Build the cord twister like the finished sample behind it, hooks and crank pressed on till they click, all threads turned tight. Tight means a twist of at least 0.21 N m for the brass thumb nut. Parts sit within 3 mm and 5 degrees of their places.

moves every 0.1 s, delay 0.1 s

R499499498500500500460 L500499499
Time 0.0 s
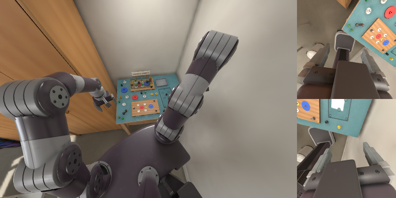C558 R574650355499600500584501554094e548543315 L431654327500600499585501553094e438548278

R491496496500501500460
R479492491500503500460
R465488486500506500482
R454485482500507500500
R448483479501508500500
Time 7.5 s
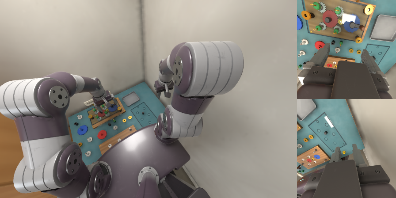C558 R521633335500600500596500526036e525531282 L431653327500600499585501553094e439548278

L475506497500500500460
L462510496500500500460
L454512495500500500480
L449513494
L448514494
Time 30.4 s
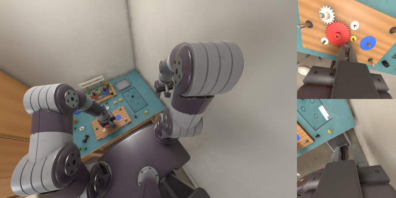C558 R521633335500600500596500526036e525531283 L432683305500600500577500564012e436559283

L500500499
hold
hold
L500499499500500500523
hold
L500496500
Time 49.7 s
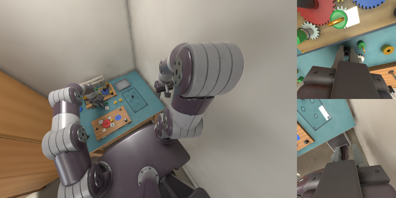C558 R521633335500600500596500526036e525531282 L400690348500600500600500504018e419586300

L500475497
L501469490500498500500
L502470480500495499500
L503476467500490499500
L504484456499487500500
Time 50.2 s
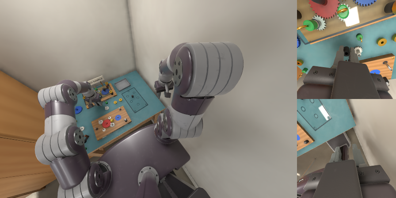C558 R521633335500600500596500526036e525531282 L400679344500600501600500507018e420575296

L504490449499485500500
L504492446499484500500
L505494444499483499500
L505496444499483499500
L505499447499484500500
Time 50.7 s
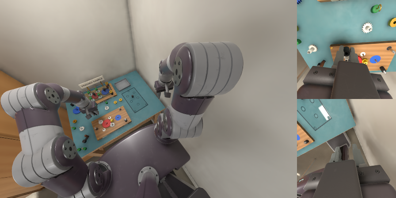C558 R521633335500600500596500526036e525531282 L402673320500600501595500532018e420560283

L505502452499486500500
L504503462499489500500
L502503474499493500500
L501502486
L501500495499499500500
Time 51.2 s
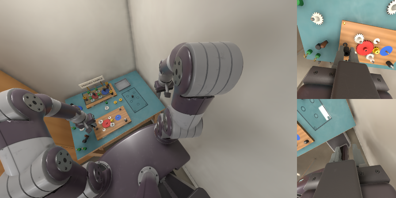C558 R521633335500600500596500526036e525531283 L404674299500600501585500552018e420554273

hold
hold
L500500499
hold
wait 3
L501502499
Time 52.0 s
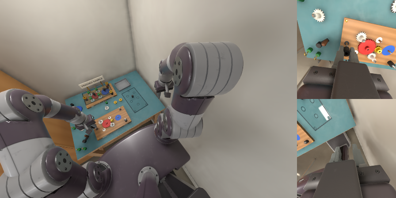C558 R521633335500600500596500526036e525531282 L404674297500600500585500553018e420554273

L501504499
L501506499
L500508500
L500508499
L501507499
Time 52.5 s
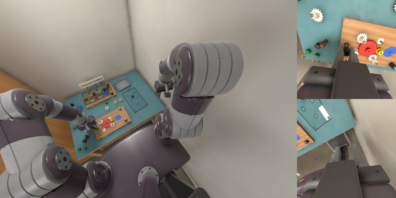C558 R521633335500600500596500526036e525531283 L404678297500600500585500553018e419556274

L501504499
hold
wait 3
L500499500
hold
hold
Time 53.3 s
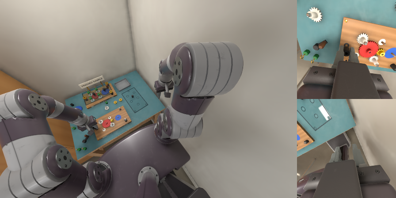C558 R521633335500600500596500526036e525531282 L405679297500600500585500553018e418557275

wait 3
L501501499
L501503499
L500504500
L500505500
L500500500
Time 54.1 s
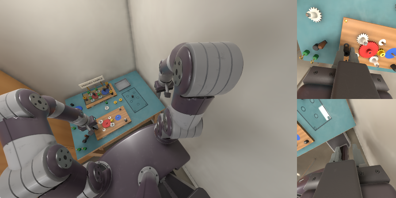C558 R521633336500600500596500526036e525531283 L405680298500600500585500553018e418558276

hold
hold
hold
hold
hold
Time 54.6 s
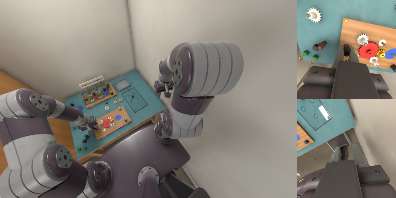C558 R521633335500600500596500526036e525531282 L405680297500600500585500553018e418558276

hold
L500498499
hold
hold
hold
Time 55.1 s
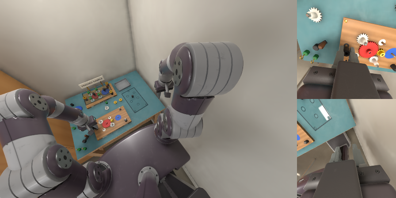C558 R521633335500600500596500526036e525531282 L405680297500600500585500553018e418557276

L500501499
L500503500
L500504500
L500504500
L500505499
L500505499
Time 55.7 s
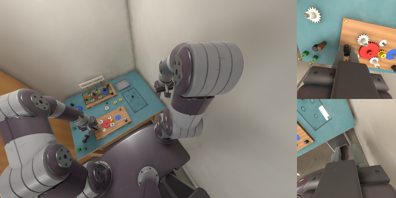C558 R521633335500600500596500526036e525531282 L405681298500600500585500553018e418559277

L501505499
L501504499
L500504499
L500505500
hold
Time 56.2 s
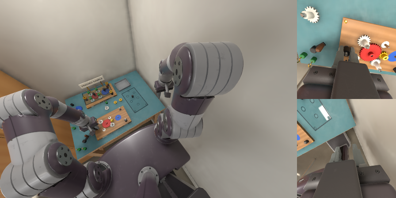C558 R521633335500600500596500526036e525531282 L405684297500600500585500553018e417561278

hold
hold
L500499499500500500516
L500498499
L500495499
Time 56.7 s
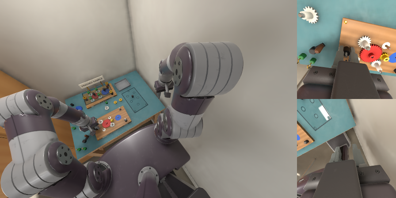C558 R521633335500600500596500526036e525531282 L405685298500600500585500553032e417562279

L500491499
L499484500
L495477500
L486479500
L475485500
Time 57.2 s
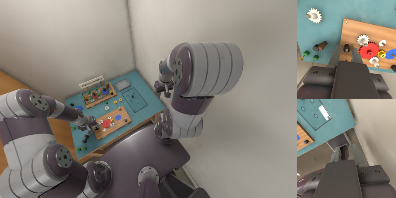C558 R521633335500600500596500526036e525531282 L404679298500600500585500553034e418557275

L462493501
L453499501
L452503502
L456505501
L467505501
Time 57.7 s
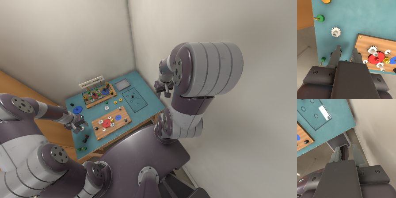C558 R521633335500600500596500526036e525531282 L385676298501600500585499553034e409558272

L478505500
L490503500
hold
hold
hold
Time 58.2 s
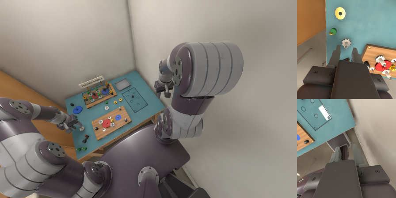C558 R521633335500600500596500526036e525531282 L374678299500600500585500553034e403563272

hold
L500512499
L500523499
L500526499
L500520499
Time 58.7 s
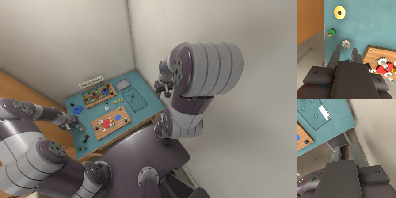C558 R521633335500600500596500526036e525531283 L374683299500600500585500553034e401566274

L501511499
L501503499
hold
hold
L500499500500500500466
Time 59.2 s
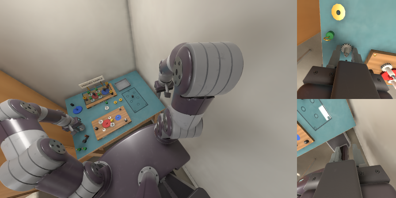C558 R521633335500600500596500526036e525531282 L374688299500600500585500553034e399570276

hold
hold
L501499499
L501497499
L502487499
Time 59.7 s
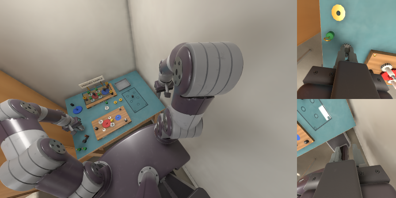C558 R521633335500600500596500526036e525531282 L374688299500600500585500553012e399570276

L503476499
L509469499501499500500
L518470498
L530477498500498500500
L540484497499497500500
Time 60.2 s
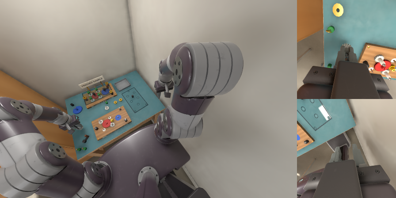C558 R521633335500600500596500526036e525531282 L378677299500600501584500554012e405561272

L548490496499496499500
L553493496500496499500
L554496495500496499500
L552498495500496499500
L546502496500496499500
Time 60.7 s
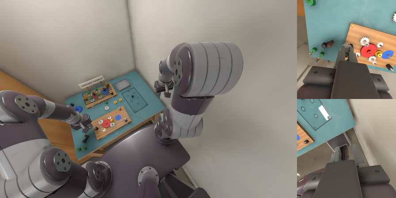C558 R521633335500600500596500526036e525531283 L402672297499600500581501559012e420552271

L537507497500497499500
L525512498500498499500
L513513499
L505509499
hold
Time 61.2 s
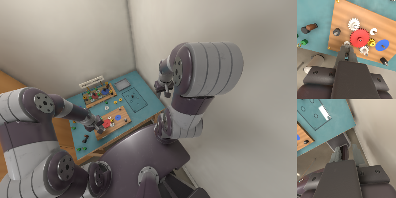C558 R521633335500600500596500526036e524531282 L418676296499600500578501563012e427553274

hold
hold
L499501500
L499503500500501500500
L499506500
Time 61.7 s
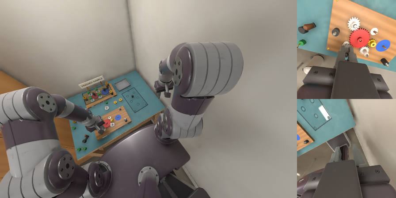C558 R521633335500600500596500526036e525531283 L418677296500600500578500563012e427554275

L500508500
L500510499
L500509499
L500508499
L500505499
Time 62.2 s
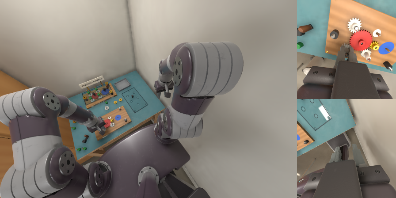C558 R521633335500600500596500526036e525531282 L418682296500600500578500562012e426557278

hold
hold
hold
L500499500500500500521
hold
hold
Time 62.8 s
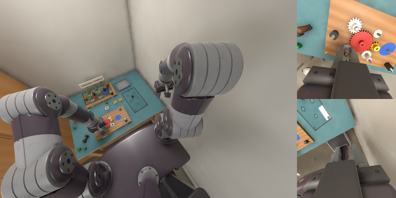C558 R521633335500600500596500526036e525531282 L418683296500600500578500562033e426559279

hold
L501497499
L501494499
L498488500
L495480502
L485479506500501500500
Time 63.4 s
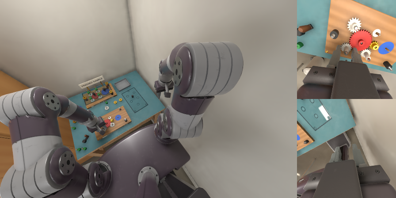C558 R521633335500600500596500526036e525531282 L418681296500600500578500562033e426557277

L471484513500502500500
L458492518500503500500
L450497523500503500500
L447501524500503500500
L446503524
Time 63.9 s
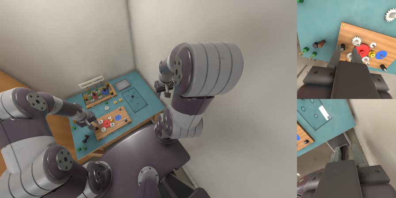C558 R521633335500600500596500526036e525531283 L402674304500600500581500559033e419555275

L447504524500503501500
L448504524500503501500
L448503524501503501500
L450503523501503501500
L458503518
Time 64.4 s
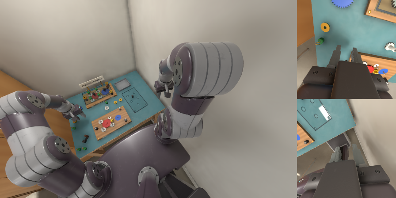C558 R521633335500600500596500526036e525531282 L375676316501600500583499555033e404567280

L469502513
L482501508501501501500
L493500504
hold
L501499499500500501500
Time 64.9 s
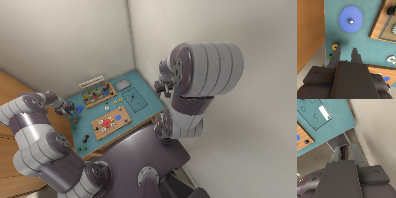C558 R522633335500600500596500526036e525531282 L361677322501600500585499553033e398576283

hold
hold
B504500500
B516500500
B531501499
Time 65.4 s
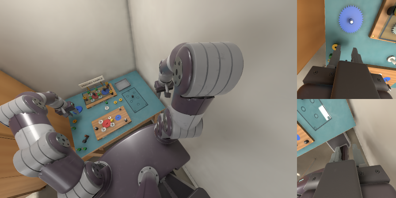C558 R521633335500600500596500526036e525531283 L361677323500600500585500553033e398576283

B541501499
B541501499
B531501500
hold
hold
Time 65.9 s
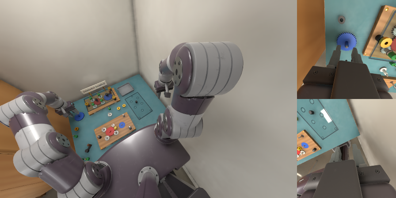C559 R522634334500600499596500526036e527531280 L361678321500600499585500553033e399576280

hold
L501498499
hold
hold
hold
